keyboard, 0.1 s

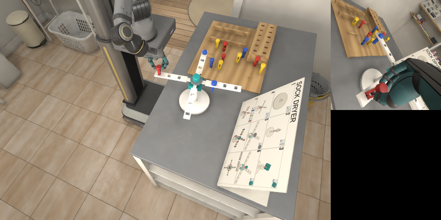R -76 649 583, 2 100 -4, 100 -2 9, 16, tips 13 24 104, 18 53 105, 3 53 105. Base. Camera 1717, -6 87 49, 100 7 0

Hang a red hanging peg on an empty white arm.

> f9 x14 thumb 0 -4 1 index 0 3 1 middle 0 2 1
